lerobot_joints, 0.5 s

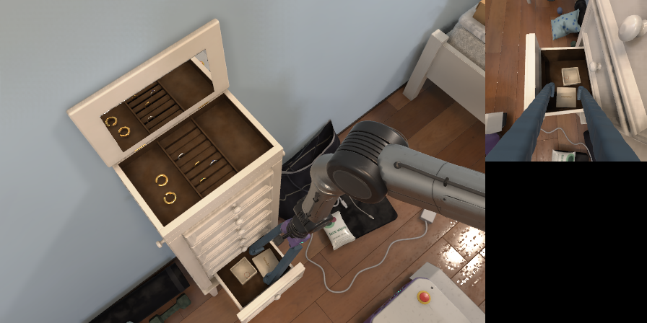R joints -15 107 69 -66 -20 3, 661 304 342, 11 35 -93, 98 -21 4, 84. Torso joints 343. Camera 385 515 1912, 37 -23 -90, -62 -79 -5
{"j1.pos": -15.2, "j2.pos": 107.1, "j3.pos": 69.1, "j4.pos": -65.5, "j5.pos": -20.1, "j6.pos": 3.1, "grip.pos": 44, "t1.pos": 342.7}

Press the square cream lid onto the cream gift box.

{"j1.pos": -14.7, "j2.pos": 107.6, "j3.pos": 66.6, "j4.pos": -78.6, "j5.pos": -18.8, "j6.pos": 11.3, "grip.pos": 44, "t1.pos": 342.7}
